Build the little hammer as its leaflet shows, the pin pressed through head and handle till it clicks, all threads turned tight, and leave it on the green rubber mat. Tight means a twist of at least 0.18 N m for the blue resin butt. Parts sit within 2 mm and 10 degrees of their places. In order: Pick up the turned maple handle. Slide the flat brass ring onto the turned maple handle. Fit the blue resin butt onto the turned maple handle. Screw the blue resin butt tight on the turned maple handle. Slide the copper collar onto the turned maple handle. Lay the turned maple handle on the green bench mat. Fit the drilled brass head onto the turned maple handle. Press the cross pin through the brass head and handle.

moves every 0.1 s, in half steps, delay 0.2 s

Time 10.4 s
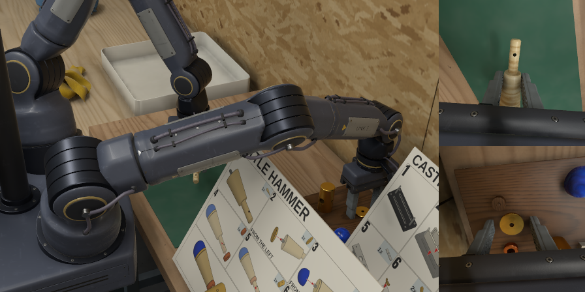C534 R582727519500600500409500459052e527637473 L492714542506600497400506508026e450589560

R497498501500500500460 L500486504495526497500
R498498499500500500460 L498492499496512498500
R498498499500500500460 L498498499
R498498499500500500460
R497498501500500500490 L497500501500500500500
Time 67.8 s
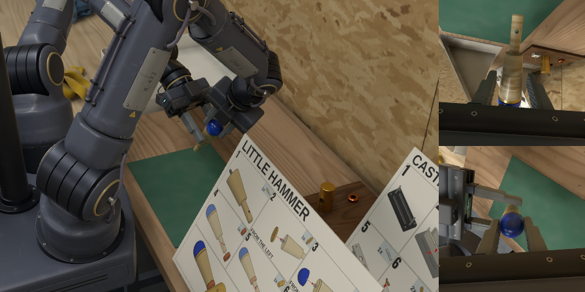C534 R502689545463581545574555461034e484587479 L500699548552557437577500564044e414637632

L493512505
L495506502
hold
hold
L499498497500500500460
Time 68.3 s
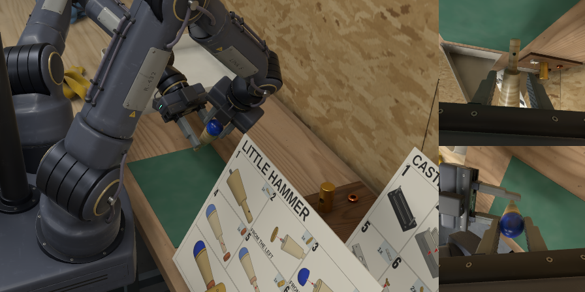C534 R502689545463581545574555461034e484587479 L498702550552557436577500563044e411640633

L499498497500500500460
L499498497500500500460
hold
L499498497501500498469
hold
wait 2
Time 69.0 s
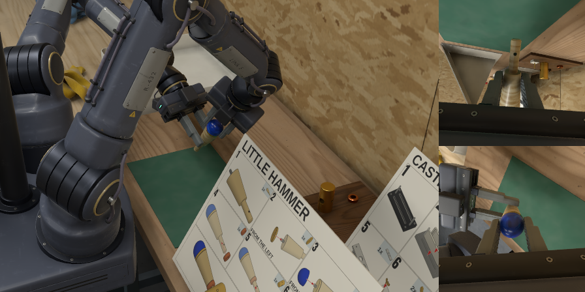C534 R502689545463582545574555461034e484587479 L498702550552557437577500564026e411640633

hold
hold
hold
R498498499500500500514
hold
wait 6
